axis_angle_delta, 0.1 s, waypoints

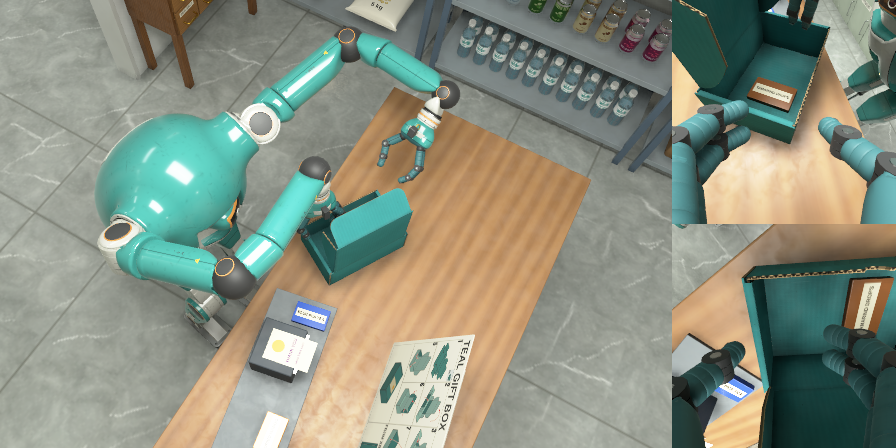R 384 129 127, 13 -4 -99, 38 92 1, 64, tips 0 -41 146, 12 40 146, -12 40 147. L 434 370 159, -5 -79 -61, -100 7 0, 56, tips 0 37 146, 12 -36 147, -12 -36 147. Base. Camera 803 -440 1572, -25 37 -89, 79 61 4

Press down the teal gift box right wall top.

right position: -2.7 -5.8 -0.9; rotation: 0.21 0.98 0.01 7.3; gripper: 6.4; thumb: 0.0 0.1 0.0; middle: 0.0 0.0 0.0
left position: 0.0 0.0 0.0; rotation: 0.54 -0.84 -0.01 0.7; gripper: 5.7; thumb: 0.0 0.0 0.0; index: 0.0 0.0 0.0; middle: 0.0 0.0 0.0
base: 0.0 0.0 0.0
